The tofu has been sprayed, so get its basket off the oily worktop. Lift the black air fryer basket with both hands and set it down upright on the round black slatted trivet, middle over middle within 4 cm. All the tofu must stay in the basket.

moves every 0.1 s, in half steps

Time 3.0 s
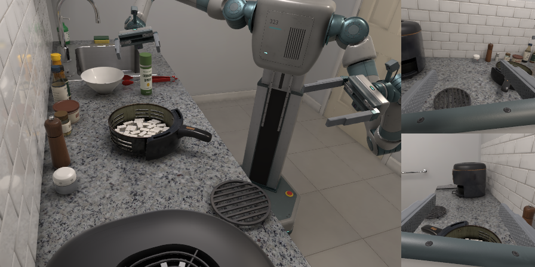C534 R452597513523507403404518478128e450560657 L586596437404515477474478594128e684654490

R502498502 L502498502
R500504500502502500500 L493504507500502498500
R498512498508508501500 L476514515498506496500
R494526497514514500500 L451528528495510493500
R489540495522520501500 L426540539495516489500
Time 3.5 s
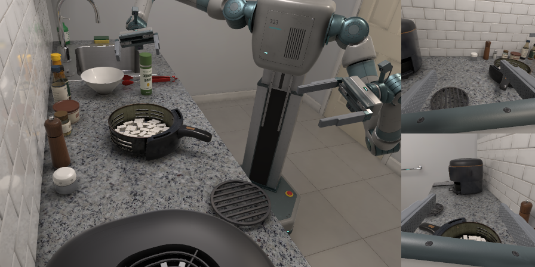C534 R452599513520510403403518482128e450560657 L582599439404517479476480595128e682655490

R485546496524522501500 L419546542492518487500
R488546498524520501500 L421544542494516487500
R490542499520518500500 L428542539494516487500
R492540499520516500492 L434540536495514489494e454504490
R494540499520516500500 L436540536495514489500e453504492
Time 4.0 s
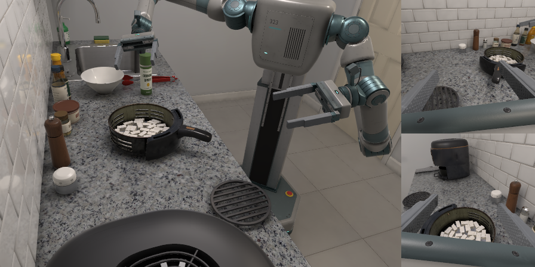C534 R448609512505527404402520500120e450565658 L565608447404526490486486598122e674655487

R494540499520518501500 L434540536495514489500e451506494
R492540499520518501483 L432542537495514489488
R490546497522522501500 L419548544494516487500
R484556498526526501479 L405556550492520483485
R483562496530528500500 L394564556492522481500
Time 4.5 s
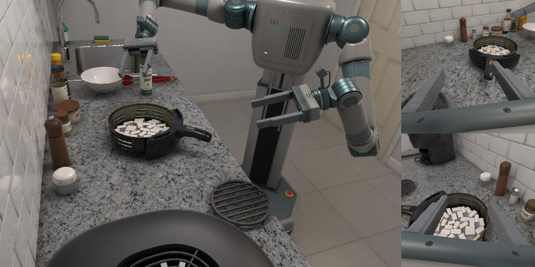C534 R446619511491542410403518518082e448573656 L548619456406535500497491600095e663656486

R480564499532530500482 L388566558492524481486e412494489
R480562499534530500500 L387566561492524481500e406492490
R482560500534532502493 L387564561489526479495e402488490
R482558500536532501500 L391560560489526479500
R482556500536532501500 L394556558489526479500
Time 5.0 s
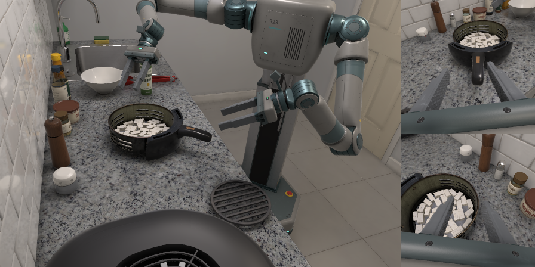C534 R441632511473562426410511542056e443578645 L524632468413548513514497599076e645654484

R482550500534530500500 L404550552492524481500
R484540500532528500500 L415542545492522481500
R488530501526524501500 L434530534492518485500
R494520503520518501500 L451520526495514489500
R498510502512512500500 L472512518
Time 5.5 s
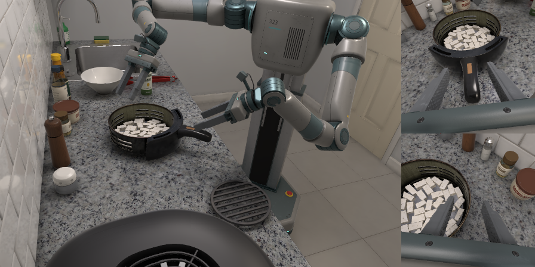C534 R438640510463574444418502557056e439583630 L509640475422558522527500596076e629648481

R500502502 L487504510498504496500
hold
hold
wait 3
R504496501 L504496501
R506496501 L506494501
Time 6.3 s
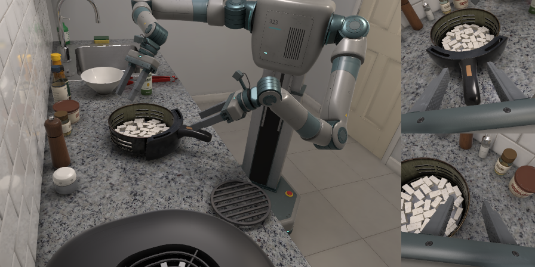C534 R437640510461575447419501559056e439584627 L507640476423560523528500596076e627647481

hold
hold
R504496501
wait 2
R495514493 L491516505
R488532481 L479534509e484516520
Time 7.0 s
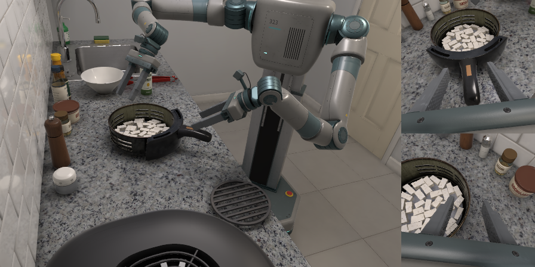C534 R438640511461575447419501559056e439584627 L507640476423560523528500596076e627647481

R480554472 L469556512e480524531
R478568470 L465568512
R481568474 L467568512
R487560479500500502500 L475560511
R492546487 L485546506
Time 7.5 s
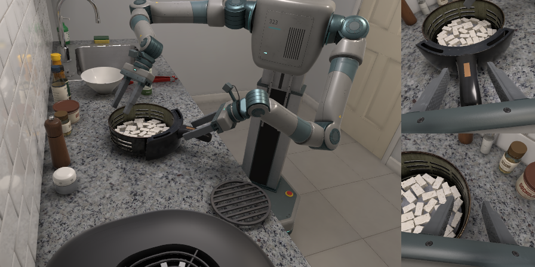C534 R433652505461575447419500559056e438588622 L501652478423560523528500596076e624652487

R497532492 L492530503
L496518502
hold
R502500500
R502498500500500500460 L502498502500500500460
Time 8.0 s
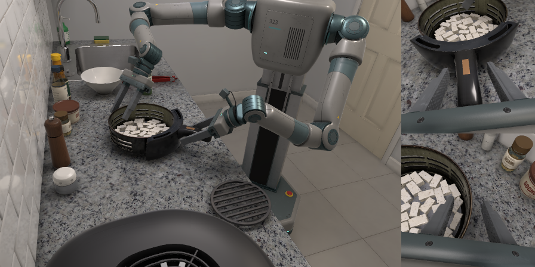C534 R432657504461575447419500559056e438590620 L499658479423560523528500596076e624653488

R502498500500500500460 L502498502500500500460
R502496500500500500460 L502498502500500500460
L502498502500500500460
R506496499 L500496504500500502490
L500494504500500502490
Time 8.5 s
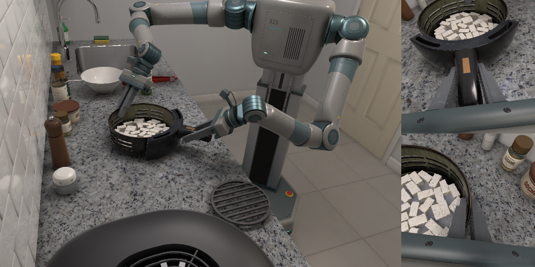C534 R432658504462575447419501559008e438590621 L499658478423560522528500596039e624653488

L499494504500500502490
L499494504500500502490
L499492504500500502490
L499492504500500502490
L499492504500500502490
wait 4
R506482499 L499480504
R510468497 L502464502
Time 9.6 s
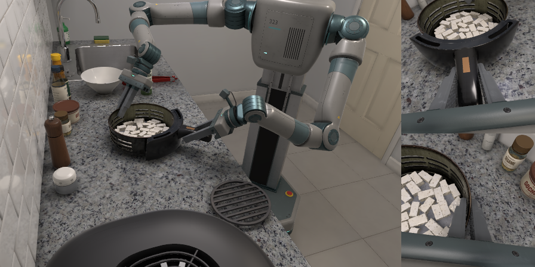C534 R432657504462576447419501559008e438590621 L499658478424560522528500596038e624653488

R517444488 L509440493
R529428476 L522424481
R549426458e495494440 L542422463e514470466
R569436439e493500412 L562432444e530472462
R583454423 L576450428e546478464
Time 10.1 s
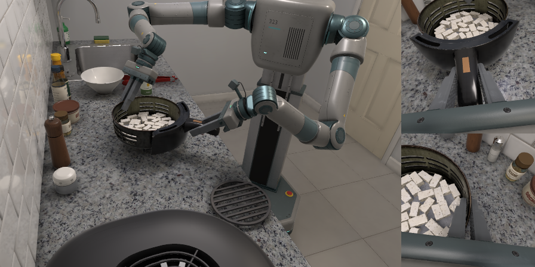C534 R438647498462576447419501559008e437588615 L505647473424561522528500596038e626648482

R592470414 L585466421e556480465
R596482411 L588478416e561484470
R596488411 L588484416
R596490413 L589486418
R594492416 L585488421
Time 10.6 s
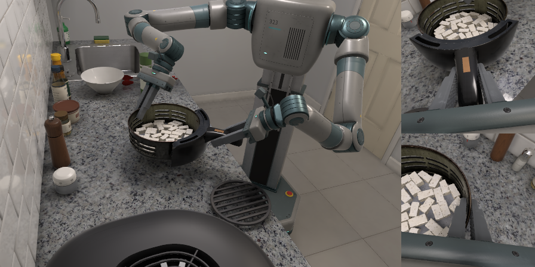C534 R457644479462576447419501559008e439592591 L524644454424560523528499596038e639645476

R583492425 L576490430
R571492439 L561490442
R548492462 L538490465
R528492480 L518488484
hold
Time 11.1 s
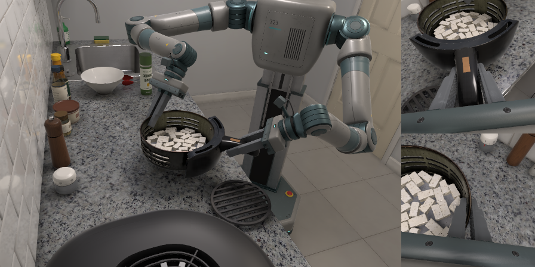C534 R467644470462576447419501559008e443594575 L534644444424560523528499596038e647642473

hold
hold
hold
R524494483 L515490488
R542494465 L534490469
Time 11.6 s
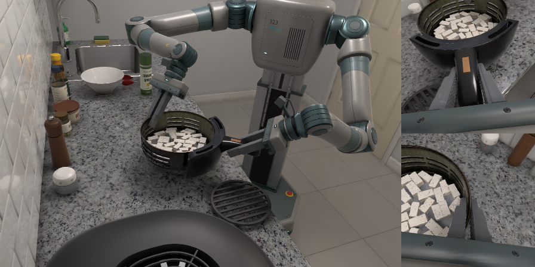C534 R467644469462576447419501559008e443595574 L535644444424561523528499596038e648642472

R567494439 L560490444e527486489
R587492421 L579490424e534480486
R598492409 L592492412499500504500e538474481
R603492405500500502500 L596490409e540468479
R603492406 L596490409e535464475
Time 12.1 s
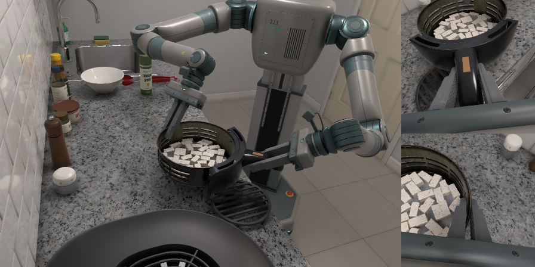C534 R484644452462576447419501559008e452597554 L552644427424560523529499596038e655638469

R603492406 L596488409
R601496407498500502500 L596492409498500502500
R601500407 L594496410
R590512416499498504500 L585508419
R578524428 L572520433
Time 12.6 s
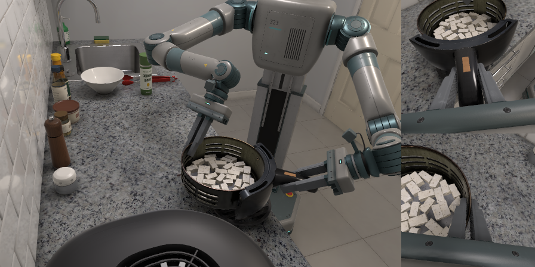C534 R501645435463576447419501558008e468598533 L569645410424560524529499596038e662629465

R554536451 L549532454
R535540471 L529534474
R519534488 L511528491
R510522497 L502518500
R504510500 L498506502
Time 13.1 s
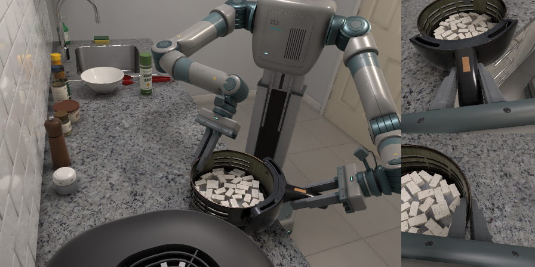C534 R508653428463576446418500557008e476602527 L576653403423560523529499596038e663628464

R504502501
hold
hold
R502496502500502502534 L497494504500500502532
hold
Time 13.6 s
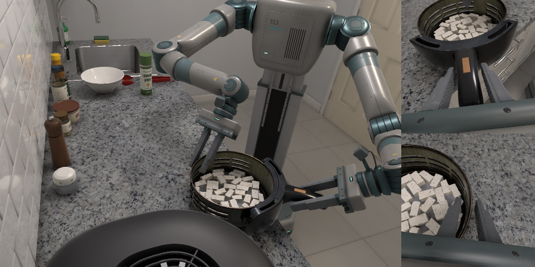C534 R509653428463575446418501557028e476603527 L576653403423560523529500596051e663628464

R500496502
hold
R500490504 L502490502
R503478508 L506478501
R508454517 L516452498
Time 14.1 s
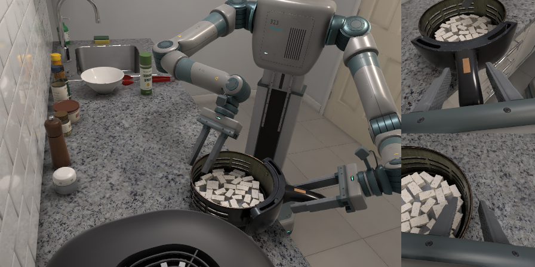C534 R509651428461575446419500558042e477602527 L577652403423559523529500596070e663628464

R518426528 L530424494e506468483
R525404539 L543402491e512456480
R532394548 L553394489
R532402550 L555400487
R530420545 L549418488
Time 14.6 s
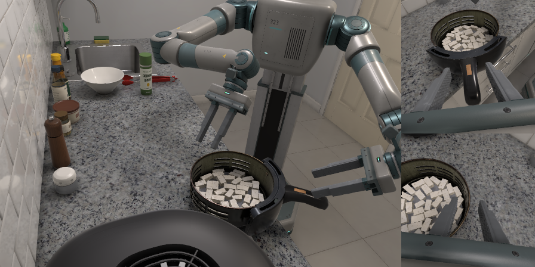C534 R515633436462575446419500558042e475594526 L586633400423559523529500596070e667620461

R520446534 L535444492
R511468521 L520468498
hold
hold
hold
hold
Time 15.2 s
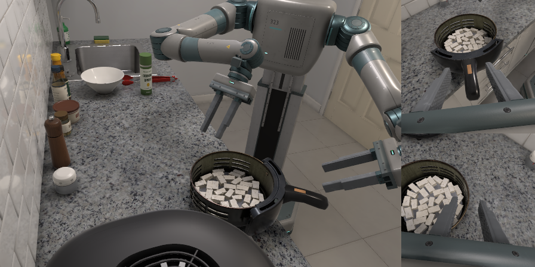C534 R517628439461575446419500558042e475590525 L589628399423559523529500596070e669616459

hold
hold
R497498504 L497498506
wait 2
L497496504
hold
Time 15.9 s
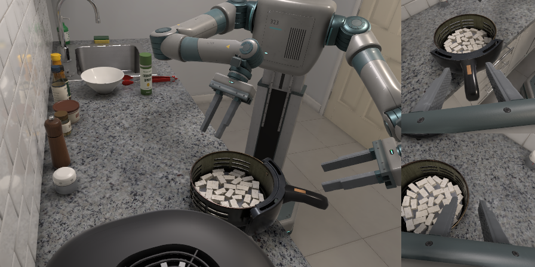C534 R517628439461575446419500558042e475590525 L589628399423559523529500596070e669616459

hold
hold
hold
hold
hold
